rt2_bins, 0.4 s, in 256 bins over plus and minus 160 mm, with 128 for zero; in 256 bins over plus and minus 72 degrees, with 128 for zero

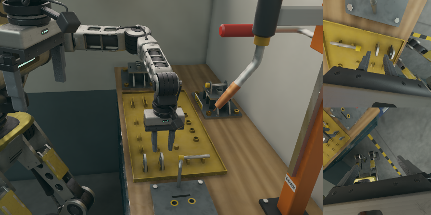R 349 -257 395, 0 0 -100, 0 -100 0, 110. L 503 45 86, 0 0 -100, -90 -44 0, 36. Base. Camera 683 -681 653, -22 84 -50, 96 27 4

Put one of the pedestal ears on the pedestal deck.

0 128 128 128 128 128 128 0 128 128 112 128 128 128 185 128 128 128
